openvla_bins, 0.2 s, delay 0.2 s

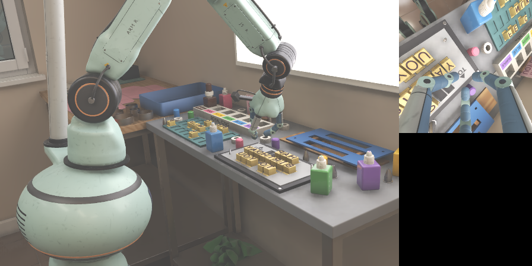R 175 -6 1241, -11 71 70, 58 -52 62, 29, tips 0 -23 146, 20 11 145, -19 11 145. Base. Camera 471, -9 -95 -31

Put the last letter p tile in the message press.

107 117 156 125 126 125 59 128 128 128 128 128 128 128 128 128 128 128 128
